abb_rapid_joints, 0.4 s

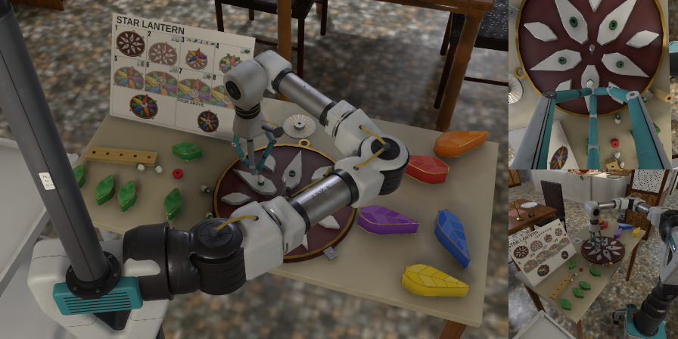R joints 85 64 -79 104 -94 98 107, 476 -300 80, -5 -4 -100, -39 92 -2, 4, tips 0 -9 198, 7 4 198, -6 4 198. Torso joints 292. Base. Camera -511 -262 1304, 63 -2 -78, -8 -100 -4
MoveAbsJ [85.0,64.2,-78.6,104.5,-93.6,97.6,106.7], vmax, fine, tool0;
g_MoveTo 3.6;
Set_thumb [0.0,-9.2,198.5];
Set_index [6.9,3.8,198.5];
Set_middle [-6.4,3.8,198.3];
Set_torso [292.2];
Set_base [0.0,0.0,0.0];

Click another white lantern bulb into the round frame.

MoveAbsJ [93.8,35.4,-98.7,83.3,-85.3,110.5,86.5], vmax, fine, tool0;
g_MoveTo 24.5;
Set_thumb [0.0,-18.6,199.2];
Set_index [16.1,8.8,199.5];
Set_middle [-16.2,8.8,199.4];
Set_base [0.1,0.4,0.0];
